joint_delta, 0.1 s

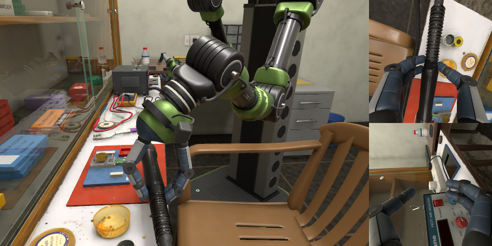R joints -14 -44 130 -120 -102 -98, 183 -428 109, -3 -98 -18, -8 18 -98, 55, tips 0 -36 134, 12 36 136, -12 36 136. L joints 19 31 91 22 -73 139, 715 406 82, 27 15 -95, 91 -36 20, 20, tips 0 19 145, 12 -17 145, -12 -19 145. Torso joints 443. Base. Camera 891 711 348, -56 -74 -38, -80 60 2

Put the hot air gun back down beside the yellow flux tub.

Rt500500500i500500500m500500500 L498496492501510486485t500471485i500522490m500527487 B500500500
